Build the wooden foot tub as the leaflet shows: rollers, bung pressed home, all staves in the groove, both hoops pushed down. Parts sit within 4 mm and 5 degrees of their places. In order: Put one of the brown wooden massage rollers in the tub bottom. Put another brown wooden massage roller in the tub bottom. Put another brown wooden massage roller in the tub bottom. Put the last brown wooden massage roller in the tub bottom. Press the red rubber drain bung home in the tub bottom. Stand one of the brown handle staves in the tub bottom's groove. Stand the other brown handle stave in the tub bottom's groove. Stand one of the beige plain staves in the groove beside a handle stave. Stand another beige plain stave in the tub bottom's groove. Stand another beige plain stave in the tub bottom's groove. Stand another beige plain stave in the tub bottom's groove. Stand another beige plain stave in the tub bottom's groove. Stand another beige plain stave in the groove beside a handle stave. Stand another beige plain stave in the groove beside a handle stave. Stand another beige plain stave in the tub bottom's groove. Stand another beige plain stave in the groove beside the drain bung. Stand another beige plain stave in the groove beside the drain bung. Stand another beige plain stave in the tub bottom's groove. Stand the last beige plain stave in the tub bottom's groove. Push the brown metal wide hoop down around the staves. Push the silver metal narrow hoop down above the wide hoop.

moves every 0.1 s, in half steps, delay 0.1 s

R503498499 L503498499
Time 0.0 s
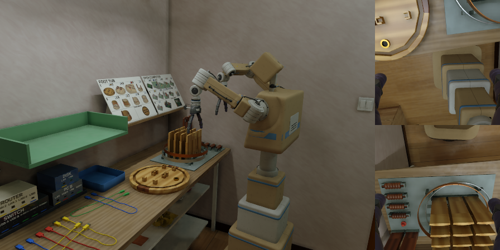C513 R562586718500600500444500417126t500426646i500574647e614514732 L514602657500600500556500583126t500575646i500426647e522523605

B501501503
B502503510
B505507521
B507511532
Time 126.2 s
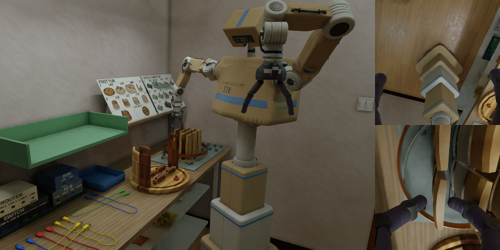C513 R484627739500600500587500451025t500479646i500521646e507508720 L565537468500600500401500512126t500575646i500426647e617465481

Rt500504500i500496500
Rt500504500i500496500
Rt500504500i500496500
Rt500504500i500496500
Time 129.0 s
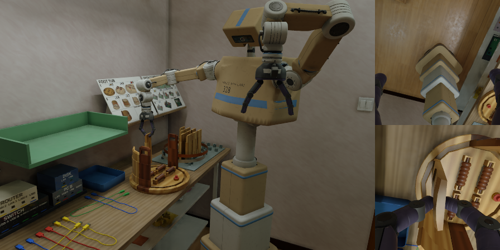C513 R440614655504600499596496471007t500489644i500513645e475527687 L565537468500600500401500512126t500575646i500426647e618465481

R441514436501494506500e465502387
R466508464
hold
hold
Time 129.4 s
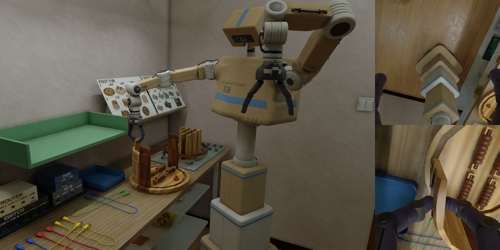C513 R427618640503600500597497476007t500489644i500513645e468527666 L565537467500600500401500512126t500575646i500426647e618465481

hold
hold
hold
hold
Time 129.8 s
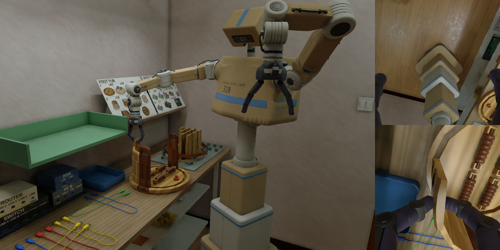C513 R427618641502600499597498476007t500489644i500513645e468527666 L565536468500600500401500512126t500575646i500426647e618465481

R503496502
hold
hold
hold
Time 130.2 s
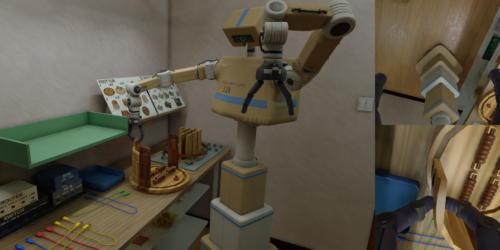C513 R427618641502600500597498476007t500489644i500513645e468527666 L565537468500600500401500512126t500575646i500426647e618465481

R504496500
R504496500500498500500
R502494501502496501500
R500496500
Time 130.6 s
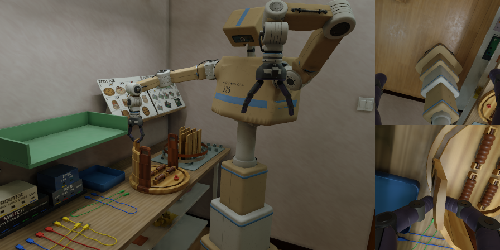C513 R427618641502600500597498476007t500489644i500513645e468527666 L565537468500600500401500512126t500575646i500426647e618465481

R500504496e496498481
R502510494e497500479
R502512497
R503516499
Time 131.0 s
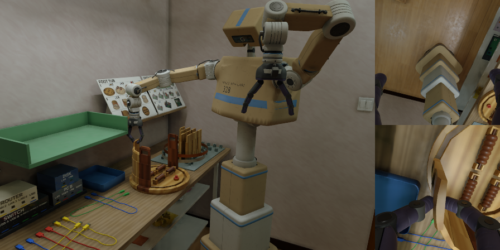C513 R426620640502600500597498477007t500489644i500513645e467527664 L565537468500600500401500512126t500575646i500426647e618465481

R504524500
R504524500
R504516498i500457469
R503506499
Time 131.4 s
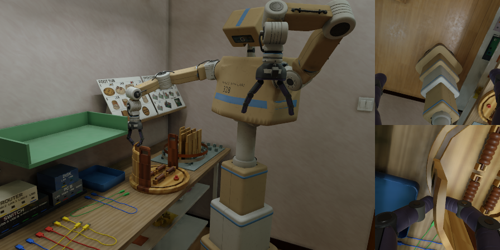C513 R426625640502600500597498477007t500489644i500513645e467530661 L565537468500600500401500512126t500575646i500426647e618465481

R504500500
hold
hold
hold
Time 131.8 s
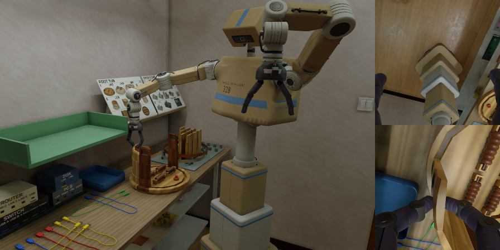C513 R426626640502600500597498477007t500489644i500512645e468531661 L565537468500600500401500512126t500575646i500426647e618465481

hold
hold
hold
R504494500
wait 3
R504498500t500515493i500475488
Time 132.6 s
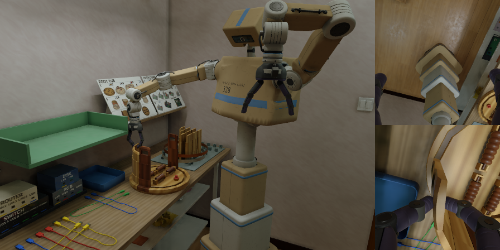C513 R426625640502600500597498477007t500489644i500512645e468530661 L565537468500600500401500512126t500575646i500426647e618465481

Rt500499500i500499500
Rt500498500i500502500
R503490502t500497500i500504500
R503464502t500494500i500506500
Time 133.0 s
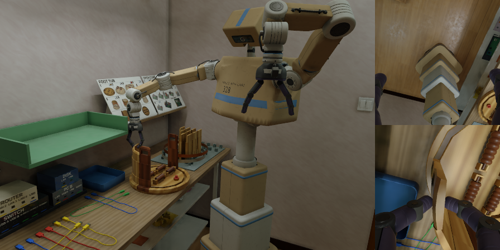C513 R426625640502600500597498477013t500486645i500515646e468530662 L565537468500600500401500512126t500575646i500426647e618465481

R506438506t500493500i500506500
R517436518t500495501e498460539
R533452538503504499500e508458558
R556464564503506499500e519464586
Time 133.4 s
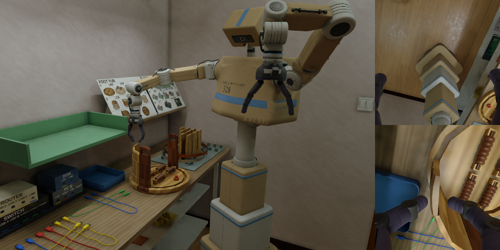C513 R429614643501600501597499476025t500479646i500521646e468522671 L565537468500600500401500512126t500575646i500426647e618465481

R575470586504508498500e532474601
R582472598502508497500
R583476603502508497500
R582482605501510498500t500499500
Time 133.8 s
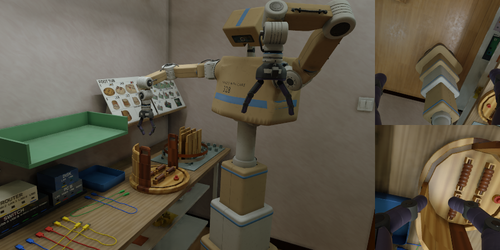C513 R445609663502600503596499471026t500479646i500521646e478518695 L565537468500600500401500512126t500575646i500426647e618465481

R582488602501510498500
R582492605500510500500
R580494606500508500500
R580496608500508500500
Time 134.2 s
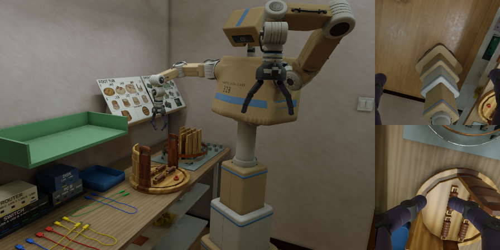C513 R461607684501600503594500465026t500478646i500521646e496515713 L565537468500600500401500512126t500575646i500426647e618465481

R580500608498510499500e601484558
R580504608498510499500e601486546
R577504606499510502500e601482536
R574506607499510502500e595484525
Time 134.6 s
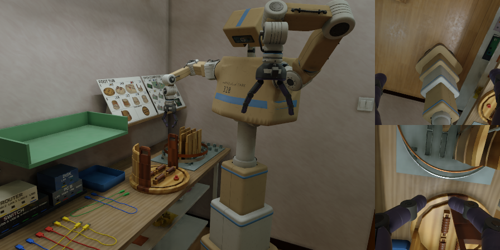C513 R477608706501600502591500458026t500478646i500521646e518511724 L565536468500600500401500512126t500575646i500426647e617465481

R576510608499510502500
R572514603499508502500
R562516592499508502500
R547530568499506502500
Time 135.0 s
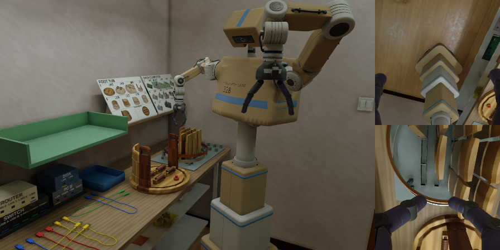C513 R490611726501600501588500453026t500478646i500521646e531509726 L565536468500600500401500512126t500575646i500426647e617465481

R528538542e511518502
R513528518e502520501
hold
hold
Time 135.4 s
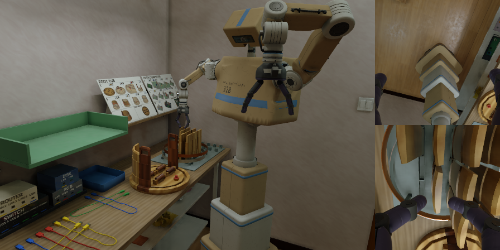C513 R495618734500600500587500451027t500478646i500521646e535511726 L565536468500600500401500512126t500575646i500426647e617465481

hold
hold
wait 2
R502498497
hold
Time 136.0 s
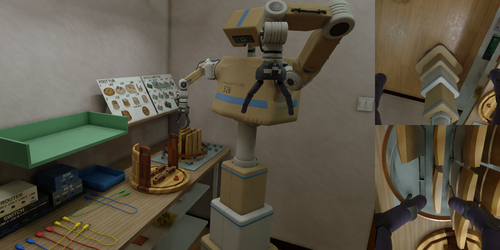C513 R495618733500600500587500451027t500478646i500521646e535511726 L565537468500600500401500512126t500575646i500426647e617465481

hold
hold
R502504501
R501514503
R501526503
